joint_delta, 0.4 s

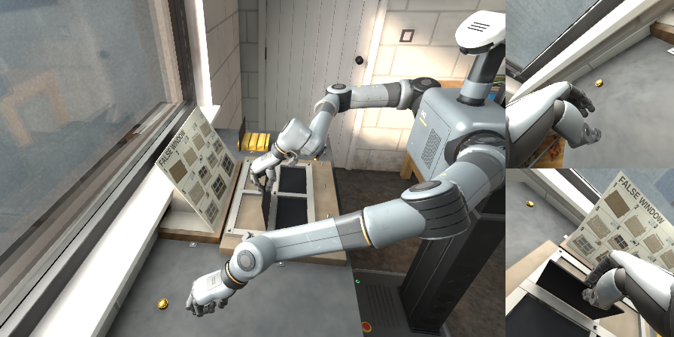R joints 83 22 -75 83 54 -81 81, 624 108 115, -9 -1 -100, 100 -1 -9, 0, tips 16 37 123, 24 52 125, 6 53 124, -14 43 57. L joints 80 69 -109 69 80 -27 49, 720 475 26, 2 0 -100, -97 -26 -2, 33, tips 17 -22 123, 26 -72 125, 6 -71 125, -13 -40 67. Torso joints 671. Base. Camera 556 860 718, 11 -81 -57, -99 -13 -1

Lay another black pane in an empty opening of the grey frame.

R491494495490496509498501t502517493i499489496m500493496r500500500 Lt500500500i500500500m500499500r500500501 B500500500
